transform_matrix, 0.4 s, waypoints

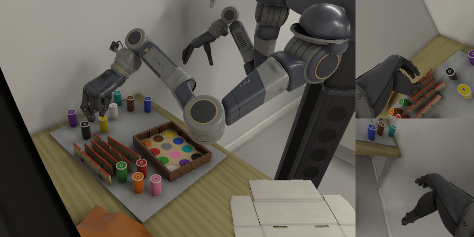R 324 -316 112, 0 0 -100, 100 0 0, 96, tips 15 -12 123, 21 106 124, 4 106 125, -13 107 122, -28 104 102. L 630 191 153, 12 11 -99, -77 -62 -16, 14, tips 15 -32 124, 24 -61 125, 6 -61 125, -10 -40 66, -21 -39 60. Base. Camera 384 872 627, 1 -82 -57, -100 -5 5
right matrix: 0.001 1.000 -0.002 0.324 1.000 -0.001 0.001 -0.316 0.001 -0.002 -1.000 0.112; gripper: 0.096; thumb: 0.015 -0.012 0.123; index: 0.021 0.106 0.124; middle: 0.004 0.106 0.125; ring: -0.013 0.107 0.122; little: -0.028 0.104 0.102
left matrix: 0.630 -0.768 0.119 0.630 -0.777 -0.620 0.109 0.191 -0.010 -0.161 -0.987 0.153; gripper: 0.014; thumb: 0.015 -0.032 0.124; index: 0.024 -0.061 0.125; middle: 0.006 -0.061 0.125; ring: -0.010 -0.040 0.066; little: -0.021 -0.039 0.060
base: 0.000 0.000 0.000

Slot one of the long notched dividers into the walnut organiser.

right matrix: 0.000 1.000 -0.001 0.324 1.000 0.000 0.001 -0.316 0.001 -0.001 -1.000 0.112
left matrix: 0.740 -0.658 0.135 0.648 -0.672 -0.726 0.147 0.248 0.001 -0.200 -0.980 0.116; gripper: 0.015; middle: 0.006 -0.061 0.126; ring: -0.010 -0.041 0.066
